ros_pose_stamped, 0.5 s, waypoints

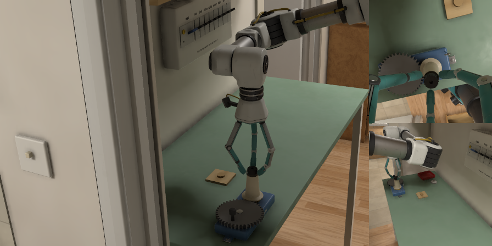R 450 1 127, 0 0 -100, -95 -31 0, 35, tips 0 -24 199, 21 12 200, -21 12 200. Base. Camera 562 1262 844, 4 -91 -42, -100 -2 -6
pose: {position: {x: 0.4503, y: 0.0011, z: 0.1266}, orientation: {x: -0.808, y: 0.589, z: 0.000, w: 0.001}}
gripper: {position: 0.0349}
thumb: {thumb_x: 0.0000, thumb_y: -0.0236, thumb_z: 0.1991}
index: {index_x: 0.0207, index_y: 0.0119, index_z: 0.1995}
middle: {middle_x: -0.0209, middle_y: 0.0122, middle_z: 0.1999}
base: {forward: 0.0000, left: 0.0000, turn_left: 0.000}

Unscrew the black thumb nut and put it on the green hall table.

pose: {position: {x: 0.4494, y: 0.0016, z: 0.1266}, orientation: {x: -0.833, y: 0.553, z: 0.001, w: 0.001}}
gripper: {position: 0.0081}
thumb: {thumb_x: 0.0000, thumb_y: -0.0151, thumb_z: 0.1990}
index: {index_x: 0.0154, index_y: 0.0087, index_z: 0.1988}
middle: {middle_x: -0.0155, middle_y: 0.0086, middle_z: 0.1989}
base: {forward: 0.0001, left: 0.0000, turn_left: 0.000}
